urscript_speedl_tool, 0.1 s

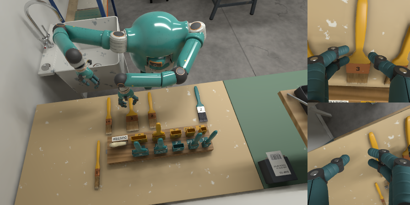R -404 830 575, 0 100 -1, 98 0 -22, 34, tips 0 -26 145, 12 25 146, -12 25 146. L -196 942 502, 1 100 -5, 99 0 13, 35, tips 0 27 145, 12 -26 146, -12 -25 146. Base. Camera 1010, -4 88 47, 100 5 0

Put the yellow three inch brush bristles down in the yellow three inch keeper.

speedl(in_tool([0.000, 0.000, 0.000, 0.00, 0.00, 0.00]), a=5) # right
rq_move(186) # right
set_thumb([0.000, 0.000, 0.000]) # right
set_index([0.000, 0.000, 0.000]) # right
set_middle([0.000, 0.000, 0.000]) # right
speedl(in_tool([0.007, 0.011, 0.105, 0.00, 0.00, 0.00]), a=5) # left
rq_move(184) # left
set_thumb([0.000, 0.000, 0.000]) # left
set_index([0.000, 0.000, 0.000]) # left
set_middle([0.000, 0.000, 0.000]) # left
set_base([0.000, 0.000, 0.00])
